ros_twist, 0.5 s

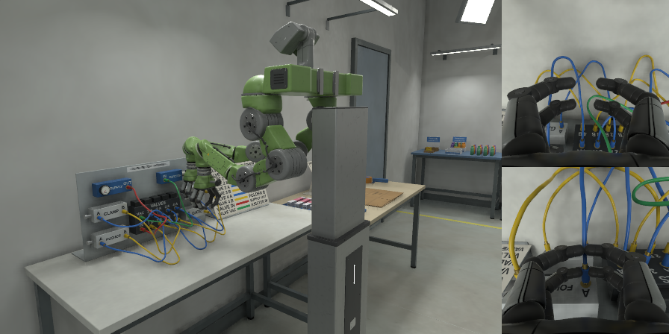R 595 87 172, 4 -1 -100, 0 100 -1, 0, tips 18 -8 132, 18 7 131, -18 11 130, -18 -12 130. L 423 163 170, 0 0 -100, -2 100 0, 26, tips 18 21 131, 18 -21 131, -18 -21 131, -18 21 131. Base. Camera -654 1108 578, 65 -75 -16, -76 -65 -2

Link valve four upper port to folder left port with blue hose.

right_twist: {linear: {x: 0.028, y: -0.001, z: 0.009}, angular: {x: 0.00, y: 0.00, z: 0.00}}
right_gripper: {position: 0.000}
right_thumb: {thumb_x: 0.000, thumb_y: 0.000, thumb_z: 0.000}
right_index: {index_x: 0.000, index_y: 0.000, index_z: 0.000}
right_middle: {middle_x: 0.000, middle_y: 0.000, middle_z: 0.000}
right_ring: {ring_x: 0.000, ring_y: 0.000, ring_z: 0.000}
left_twist: {linear: {x: -0.002, y: 0.000, z: 0.001}, angular: {x: 0.00, y: 0.00, z: 0.00}}
left_gripper: {position: 0.026}
left_thumb: {thumb_x: 0.000, thumb_y: 0.000, thumb_z: 0.000}
left_index: {index_x: 0.000, index_y: 0.000, index_z: 0.000}
left_middle: {middle_x: 0.000, middle_y: 0.000, middle_z: 0.000}
left_ring: {ring_x: 0.000, ring_y: 0.000, ring_z: 0.000}
cmd_vel: {linear: {x: -0.001, y: 0.000}, angular: {z: 0.001}}
